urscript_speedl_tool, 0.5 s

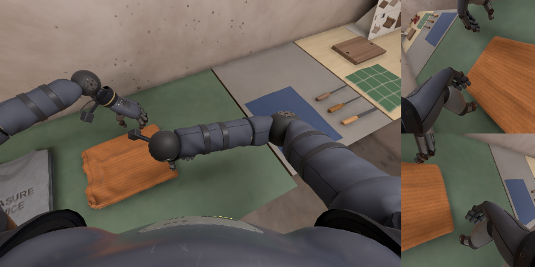R -82 561 206, -12 95 -29, 36 31 88, 42, tips 15 19 124, 21 75 126, 4 75 126, -12 75 122, -28 77 109. L -272 559 356, -21 98 -1, -98 -21 -5, 43, tips 15 -18 124, 21 -76 125, 4 -76 125, -13 -75 122, -27 -78 109. Base. Head 0 60. Camera 1492, 0 87 50, 100 0 0

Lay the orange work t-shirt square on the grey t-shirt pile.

speedl(in_tool([0.016, -0.003, 0.024, 0.03, 0.15, 0.34]), a=5) # right
rq_move(159) # right
set_thumb([0.001, 0.000, 0.000]) # right
set_index([0.000, -0.004, -0.001]) # right
set_middle([0.000, -0.005, -0.001]) # right
set_ring([0.000, 0.000, 0.000]) # right
set_little([0.000, 0.000, 0.000]) # right
speedl(in_tool([-0.032, -0.055, 0.006, -0.11, 0.08, -0.12]), a=5) # left
rq_move(192) # left
set_thumb([0.003, -0.024, -0.005]) # left
set_index([0.000, 0.013, -0.002]) # left
set_middle([0.000, 0.007, -0.002]) # left
set_ring([0.000, 0.000, 0.000]) # left
set_little([0.000, 0.000, 0.000]) # left
set_base([0.000, 0.000, 0.000])
set_head([0.00, 0.00])
